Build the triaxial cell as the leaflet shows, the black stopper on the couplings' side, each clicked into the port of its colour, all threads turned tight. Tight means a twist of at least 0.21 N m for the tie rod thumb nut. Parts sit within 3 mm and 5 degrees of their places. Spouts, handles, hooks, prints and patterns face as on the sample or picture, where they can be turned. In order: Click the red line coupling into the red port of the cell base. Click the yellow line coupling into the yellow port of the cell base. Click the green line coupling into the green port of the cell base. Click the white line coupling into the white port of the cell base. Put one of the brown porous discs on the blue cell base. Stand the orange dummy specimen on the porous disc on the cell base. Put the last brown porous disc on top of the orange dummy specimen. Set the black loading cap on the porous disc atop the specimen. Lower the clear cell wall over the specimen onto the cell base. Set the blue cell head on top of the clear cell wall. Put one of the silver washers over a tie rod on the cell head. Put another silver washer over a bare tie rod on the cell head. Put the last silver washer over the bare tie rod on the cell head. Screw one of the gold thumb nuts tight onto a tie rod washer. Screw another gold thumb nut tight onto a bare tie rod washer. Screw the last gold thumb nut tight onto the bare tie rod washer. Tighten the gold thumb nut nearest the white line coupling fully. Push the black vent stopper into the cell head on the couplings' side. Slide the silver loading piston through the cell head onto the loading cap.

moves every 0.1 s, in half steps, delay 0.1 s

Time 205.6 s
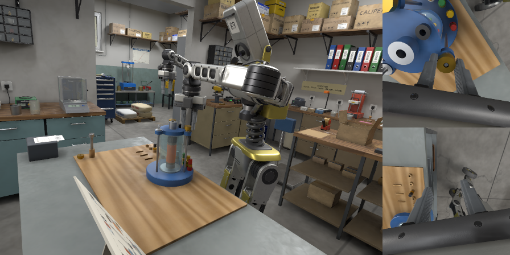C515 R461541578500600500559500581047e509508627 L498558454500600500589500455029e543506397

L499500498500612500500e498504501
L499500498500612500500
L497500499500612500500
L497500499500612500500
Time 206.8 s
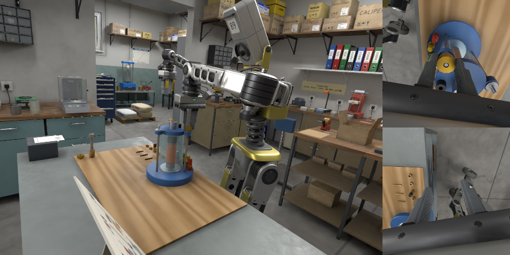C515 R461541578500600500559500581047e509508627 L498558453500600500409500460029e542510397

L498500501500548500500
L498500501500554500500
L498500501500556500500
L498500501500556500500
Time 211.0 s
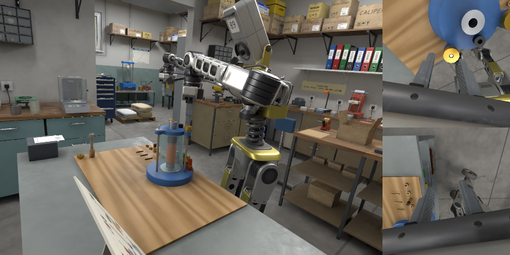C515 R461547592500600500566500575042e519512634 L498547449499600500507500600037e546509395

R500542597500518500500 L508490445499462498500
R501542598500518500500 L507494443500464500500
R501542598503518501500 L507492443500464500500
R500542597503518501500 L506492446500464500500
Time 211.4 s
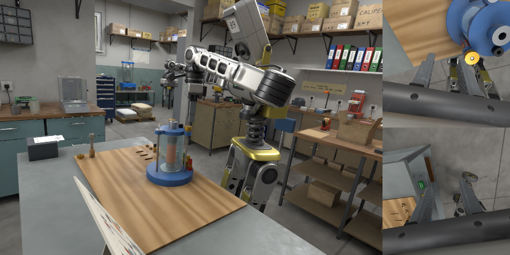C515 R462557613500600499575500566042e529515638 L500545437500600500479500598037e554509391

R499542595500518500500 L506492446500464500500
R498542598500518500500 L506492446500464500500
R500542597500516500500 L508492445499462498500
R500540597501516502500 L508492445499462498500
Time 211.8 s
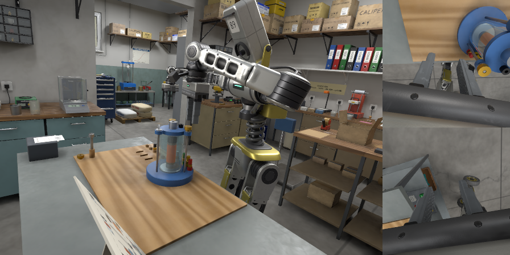C515 R461566634500600499583500555042e533516640 L501543425500600500454500589037e561510389

R500540597501518502500 L506492446500464500500
R501538590502516499500 L506492446500466500500
R500534576502514499500 L507492448498466501500
R498526557501510502500 L504494459498472501500
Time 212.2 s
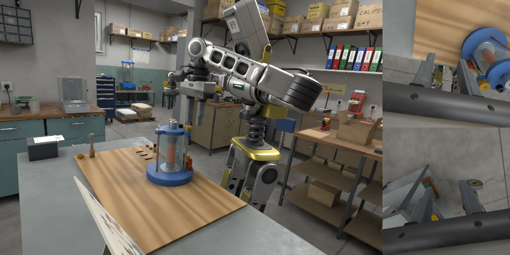C515 R462574654501600500589499545042e531516639 L503542413500600500431500573037e566510387

R500516537501506502500 L503496473500482500500
R499506519500504500500 L501498486500490500500
R499502505
hold
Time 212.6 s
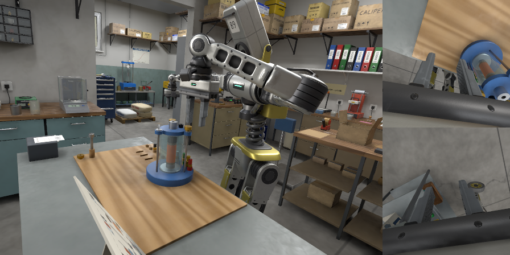C515 R462577661500600499591500541042e530516639 L503541408500600500423500564037e568510387

hold
hold
B500500502
B500500506
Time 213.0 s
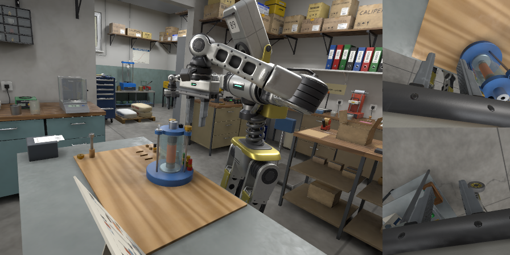C515 R462577661500600500591500541042e530516639 L503541408500600500423500564037e568510387

R500500500 B500500511
B500500517
B500500523
R499500498 L502500499 B500500528
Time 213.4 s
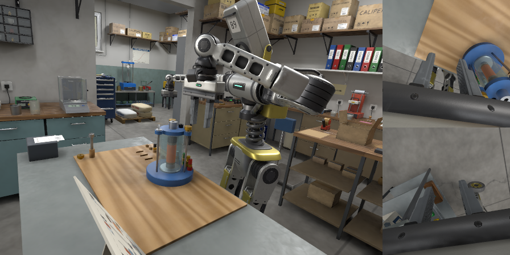C515 R455577655500600500589500545042e524516636 L509541404500600500420500560037e574510387

B500500533
R499500498 B500500538
B500500544
B500500548
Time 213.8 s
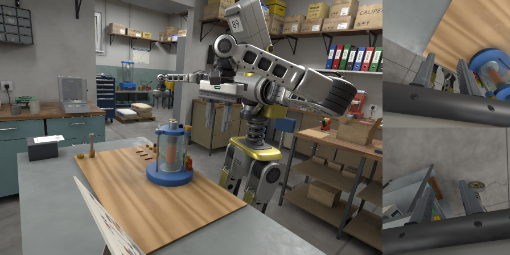C515 R440577640500600500584500555042e511516629 L522541397500600500414500550037e589510387

L502500499 B500500553
R500500500 B500500557
R499500498 B500500561
B500500565
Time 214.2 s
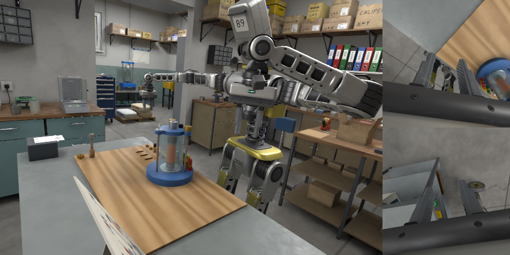C515 R421577615500600500573500568042e493516616 L543541389500600500406500535037e611510391

B500500568
B500500572
B500500575
L502502499 B500500577
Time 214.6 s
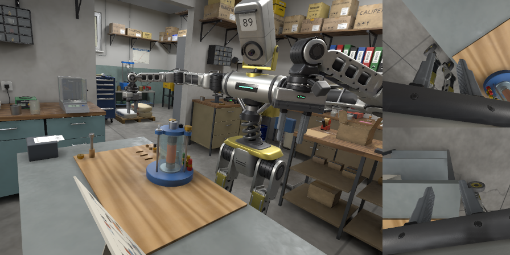C515 R404577579501600500557500582042e474516595 L572541384500600500401500514037e638510400

R499500498 B500500579
B500500582
R500500500501498502500 B500500584
B500500585
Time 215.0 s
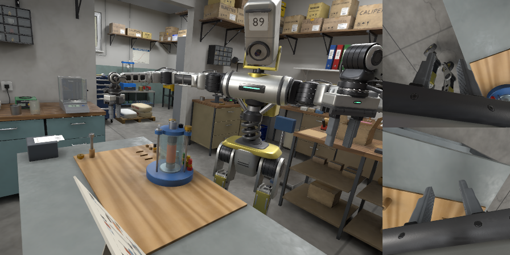C515 R394577534500600500535500594042e458516567 L604541386500600500401500490037e665510418

R500498500500500500500 B500500586
B500500586
B500500587
B500500587
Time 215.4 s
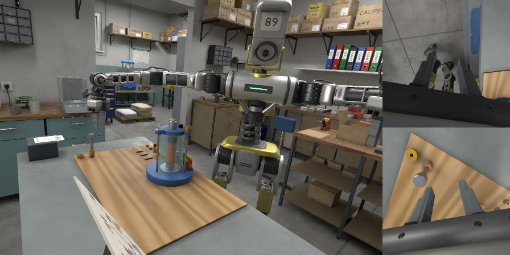C515 R396577485500600500509500600042e449516534 L637541397500600500406500465037e687510443

B500500586
B500500585
B500500584
B500500583
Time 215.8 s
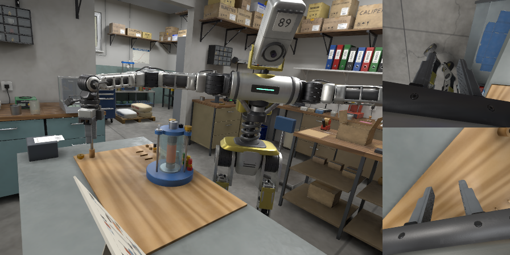C515 R410577440500600500484500599042e449516500 L666541416500600500419500442037e703510473

B500500581
B500500579
B500500576
B500500573
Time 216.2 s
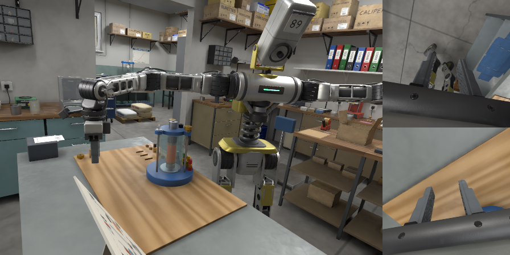C515 R434577402500600501461500592042e457516470 L687541439500600500435500424037e709510504

B500500570
B500500567
R498500501 B500500563
B500500559
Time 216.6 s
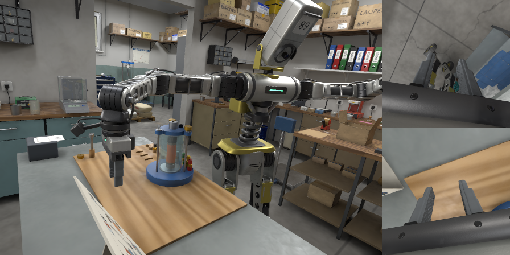C515 R460577375500600500443500582042e469516446 L701541463500600500451500413037e709510531

L499498498 B500500555
B500500550
B500500545
R498500501 B500500541
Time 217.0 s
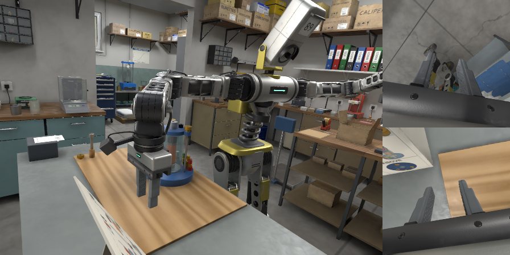C515 R483577358500600500431500572042e481516430 L708541482500600500465500406037e706510550

B500500536
B500500531
R498502501 B500500525
L499500498 B500500520
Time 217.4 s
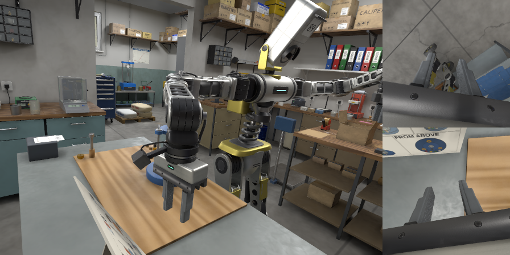C515 R498577350500600500424500565042e490516421 L711541495500600500475500403037e702510562

R498500501 B500500515
R498500501 B500500509
B499500504
B492500500
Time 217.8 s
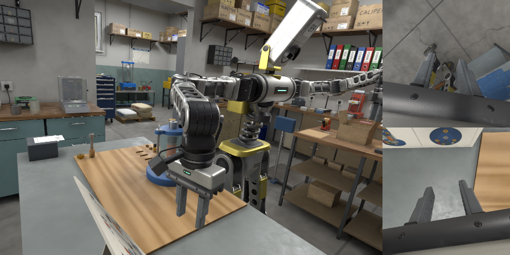C515 R503577348500600500422500563042e493516419 L711541498500600500478500403037e701510566

B480500499
B465500499
B452500500
B444500499
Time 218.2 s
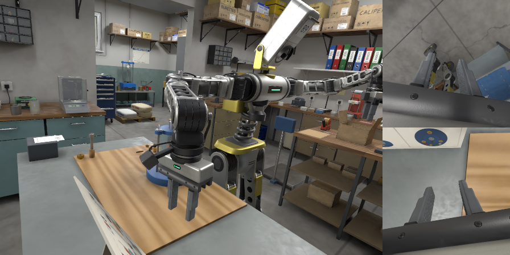C515 R494577358500600501422499563042e484516429 L702541508500600500477500403037e692510575

L498500501 B440500499
B441500499
B445500499
B453500499
